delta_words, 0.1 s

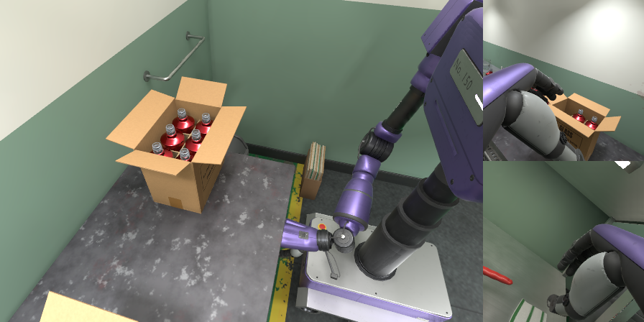R 152 1174 525, -51 85 12, -83 -52 18, 65, tips 26 37 217, 37 128 219, 7 128 219, -22 128 213, -48 132 191. L 68 384 -67, -69 56 47, 69 32 65, 168, tips 26 19 216, 37 -182 218, 7 -183 219, -22 -184 213, -49 -181 180. Camera 1610, 1 73 68, 100 -2 0

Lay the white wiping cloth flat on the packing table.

R right 1 down 12 tipaway 0 close 1t500500500i500500500r500500500l500500500 L right 0 tipaway 0
